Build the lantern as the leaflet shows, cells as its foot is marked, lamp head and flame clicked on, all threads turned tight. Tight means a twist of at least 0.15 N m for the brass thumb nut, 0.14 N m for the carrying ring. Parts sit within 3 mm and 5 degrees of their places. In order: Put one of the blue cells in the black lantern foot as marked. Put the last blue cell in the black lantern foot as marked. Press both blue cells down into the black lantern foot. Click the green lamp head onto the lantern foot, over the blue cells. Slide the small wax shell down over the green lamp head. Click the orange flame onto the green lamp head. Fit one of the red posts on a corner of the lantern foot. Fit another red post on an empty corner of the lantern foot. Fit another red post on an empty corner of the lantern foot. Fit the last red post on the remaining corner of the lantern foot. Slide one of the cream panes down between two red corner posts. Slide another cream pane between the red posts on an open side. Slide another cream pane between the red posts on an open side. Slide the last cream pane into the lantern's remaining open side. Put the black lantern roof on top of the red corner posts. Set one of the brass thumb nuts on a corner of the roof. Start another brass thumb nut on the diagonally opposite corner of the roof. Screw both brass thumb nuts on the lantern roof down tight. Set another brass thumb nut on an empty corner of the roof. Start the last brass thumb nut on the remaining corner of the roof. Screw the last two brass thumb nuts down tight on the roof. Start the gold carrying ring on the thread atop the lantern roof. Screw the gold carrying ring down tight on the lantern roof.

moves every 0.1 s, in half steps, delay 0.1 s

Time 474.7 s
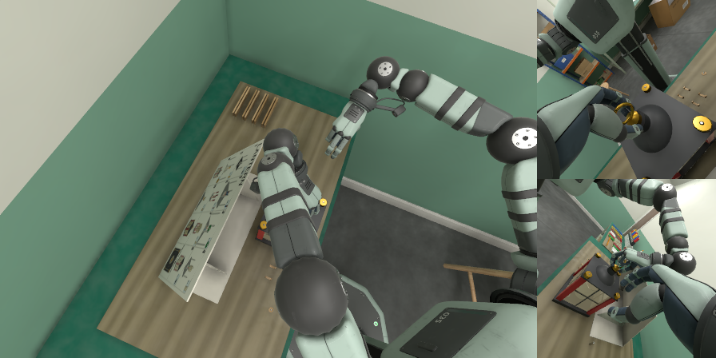C568 R554647333481595476443469424040t512513604i520565605m505565605r492534555e629604315 L531660295493599489415500552028t512483605i520442605m505441605r492464547e521592246

Lt500505500m500493500r500502507
hold
Lr500500504
Lt501500500
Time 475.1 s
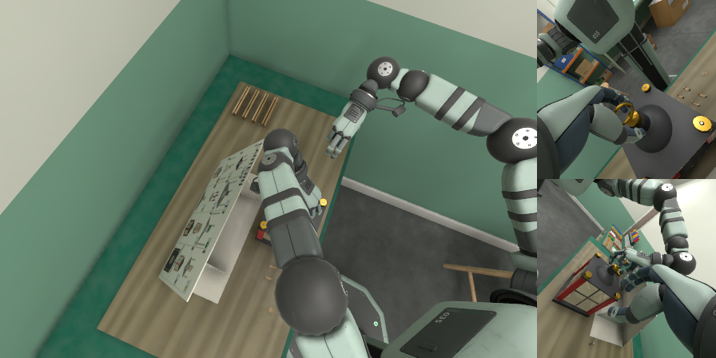C568 R554647333481595476443469424040t512513604i520565605m505565605r492534555e629604315 L531660295493599489415500552040t512488605i520435605m505435605r492466554e521592246

L501498496500496500500
L501498496500488500500
L500498498502470500500
L498498498502450498500
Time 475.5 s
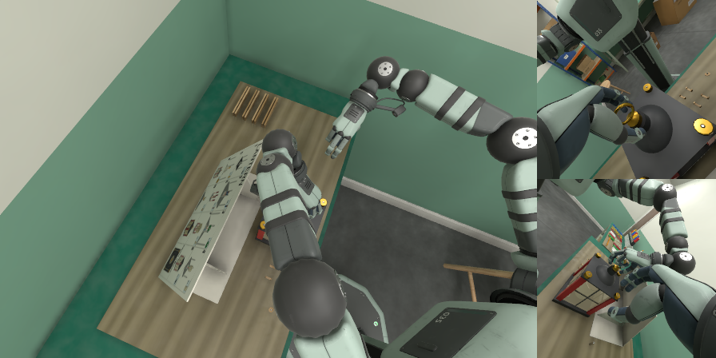C568 R555647333481595476443469424040t512513604i520565605m505565605r492534555e629604315 L531660295494599489410499543040t513488605i520435605m505434605r492466555e519591244

L497498497503424497500
L497498495503402497500
L497498495505390497500e435478414
L499496496504388499500
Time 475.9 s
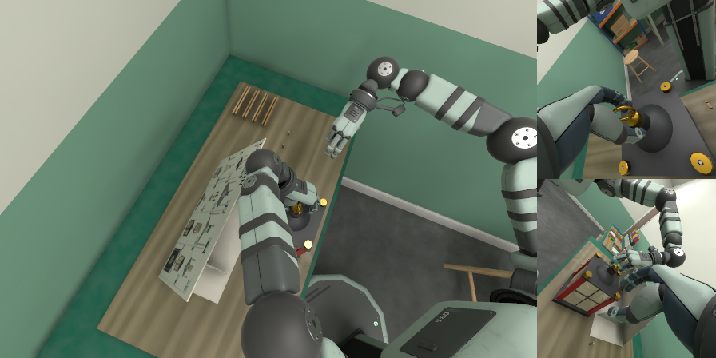C568 R554648333481595476443469424040t512513604i520565605m505565605r492534555e629604315 L531660295503599490402501480040t513488605i520435605m505434605r492466555e507586230

L500496498506388501500
L500498498506390501500e471480426
L500500498506388501500
L500500498503388503500
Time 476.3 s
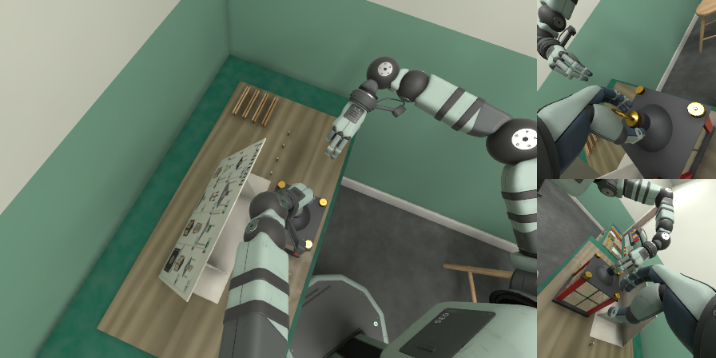C568 R554647333481595476443469424040t512513604i520565605m505565605r492534555e629604315 L531660295507600498447502415040t513488605i520435605m505434605r492466555e501581213

L500498498503388503500
L502498498503388505500
L502498500503392505500e580458555
L504498501503396505500
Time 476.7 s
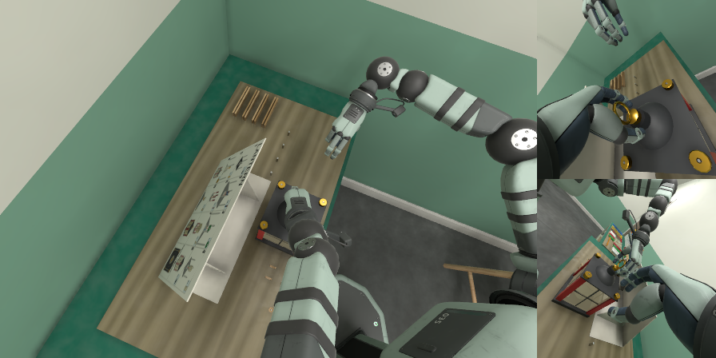C568 R554647333481595476443469424040t512513604i520565605m505565605r492534555e629604315 L530660295502600504523504403040t513488605i520435605m505434605r492466555e513571217

L504498501501394504500
L502498500499390506500
L502498498499396504500
L502500498499408504500
